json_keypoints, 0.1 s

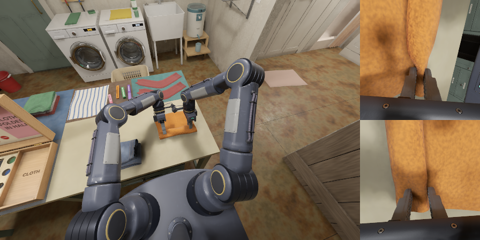R 451 -205 847, -24 -1 -97, 97 0 -24, 26. L 445 -37 850, -71 0 -71, -71 0 71, 11. Base. Head -16 56. Camera 43 -21 1556, 54 -16 -83, -28 -96 0
{"right": {"points": [479.9, -204.1, 963.0, 428.4, -204.9, 852.1, 473.1, -205.0, 841.0]}, "left": {"points": [529.6, -37.3, 935.1, 433.8, -37.2, 861.2, 456.1, -37.1, 839.0]}, "base": [0.0, 0.0, 0.000], "head": [-0.282, 0.971]}

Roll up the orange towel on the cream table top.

{"right": {"points": [479.7, -204.2, 963.0, 429.8, -205.1, 851.8, 471.5, -205.2, 841.4]}, "left": {"points": [529.6, -37.4, 935.0, 434.5, -37.3, 860.3, 455.2, -37.2, 839.7]}, "base": [0.0, 0.2, 0.000]}
